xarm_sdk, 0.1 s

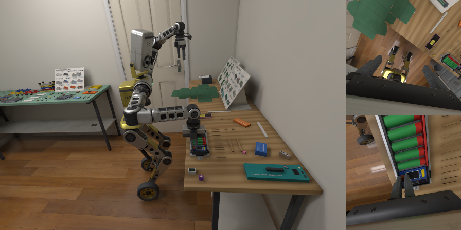R 334 -534 40, 0 0 -100, 98 -18 0, 8. L 358 80 408, 0 0 -100, 21 -98 0, 110. Base. Camera 220 -1248 612, 2 89 -46, 99 -7 -9
right.set_servo_cartesian([333.9, -534.2, 39.5, -180.0, 0.1, 79.5])
right.set_gripper_position(60)
left.set_servo_cartesian([358.0, 80.1, 408.4, -179.8, 0.0, 12.0])
left.set_gripper_position(850)
base.move(0.0, 0.0, 0.0)

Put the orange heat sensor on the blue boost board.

right.set_servo_cartesian([333.1, -534.8, 39.5, -179.7, -0.2, 79.5])
right.set_gripper_position(176)
left.set_servo_cartesian([357.9, 80.1, 408.4, -179.8, 0.0, 12.0])
base.move(0.2, -0.1, 0.0)
